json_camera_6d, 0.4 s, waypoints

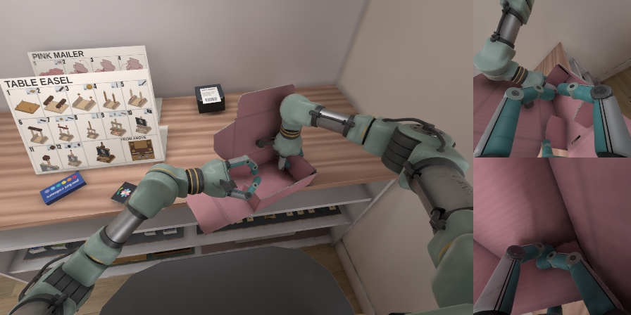R 163 25 780, 2 66 75, 41 -69 59, 25, tips 0 -4 137, -17 -8 126, -28 27 149. L 50 40 579, 90 -9 43, 25 90 -35, 76, tips 0 18 139, 4 -2 135, -93 -67 124. Base. Head -8 49. Camera 1404, 0 -66 -75
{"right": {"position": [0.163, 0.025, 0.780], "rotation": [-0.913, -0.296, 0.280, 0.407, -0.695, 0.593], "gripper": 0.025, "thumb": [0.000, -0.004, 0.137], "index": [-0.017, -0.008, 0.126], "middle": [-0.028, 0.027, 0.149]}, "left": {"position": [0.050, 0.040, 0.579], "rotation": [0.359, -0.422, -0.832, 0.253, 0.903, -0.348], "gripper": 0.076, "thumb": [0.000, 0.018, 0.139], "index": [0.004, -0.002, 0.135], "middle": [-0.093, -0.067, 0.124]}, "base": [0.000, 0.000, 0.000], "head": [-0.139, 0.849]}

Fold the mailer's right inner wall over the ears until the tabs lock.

{"right": {"position": [0.136, 0.034, 0.779], "rotation": [-0.913, -0.310, 0.266, 0.409, -0.677, 0.612], "gripper": 0.019, "thumb": [0.000, -0.006, 0.137], "index": [-0.015, -0.007, 0.127], "middle": [-0.030, 0.028, 0.149]}, "left": {"position": [0.035, 0.048, 0.600], "rotation": [0.307, -0.467, -0.829, 0.217, 0.883, -0.417], "gripper": 0.134, "thumb": [0.000, 0.086, 0.144], "index": [0.072, -0.042, 0.144], "middle": [-0.075, -0.045, 0.142]}, "base": [0.000, 0.000, 0.000], "head": [-0.138, 0.848]}
